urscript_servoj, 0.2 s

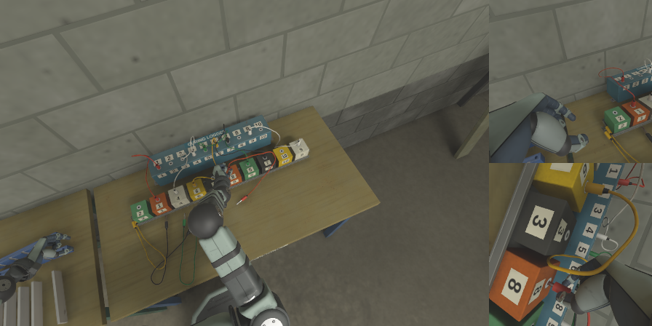R joints 123 -11 -8 99 16 31 -37, 629 -294 906, 38 -71 -59, 87 49 -3, 2, tips 12 29 104, 15 49 105, 6 37 53, -8 36 47. L joints 159 17 -34 108 -45 -15 6, 509 303 1078, 8 -57 -82, -99 -13 0, 15, tips 13 -20 104, 13 -59 105, 5 -36 62, -8 -34 56. Torso joints 704. Base. Camera 119 -223 1915, 45 -13 -89, -39 -92 -6
servoj([2.1382, -0.1856, -0.1358, 1.7312, 0.2733, 0.5469, -0.6469]) # right
rq_move(248) # right
set_thumb([0.012, 0.029, 0.104]) # right
set_index([0.015, 0.049, 0.105]) # right
set_middle([0.006, 0.037, 0.053]) # right
set_ring([-0.008, 0.036, 0.047]) # right
servoj([2.7713, 0.2955, -0.5940, 1.8871, -0.7932, -0.2671, 0.1105]) # left
rq_move(206) # left
set_thumb([0.013, -0.020, 0.104]) # left
set_index([0.013, -0.059, 0.105]) # left
set_middle([0.005, -0.036, 0.062]) # left
set_ring([-0.008, -0.034, 0.056]) # left
set_torso([0.704])
set_base([0.000, 0.000, 0.0000])

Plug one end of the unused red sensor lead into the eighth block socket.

servoj([2.1455, -0.1851, -0.1362, 1.7394, 0.2657, 0.5395, -0.6507]) # right
rq_move(255) # right
set_thumb([0.011, 0.029, 0.104]) # right
set_index([0.013, 0.049, 0.105]) # right
set_middle([0.006, 0.037, 0.054]) # right
servoj([2.7717, 0.2947, -0.5937, 1.8866, -0.7930, -0.2678, 0.1116]) # left
set_index([0.012, -0.060, 0.105]) # left
set_middle([0.005, -0.037, 0.062]) # left
set_ring([-0.008, -0.034, 0.055]) # left
set_base([0.000, 0.000, 0.0002])
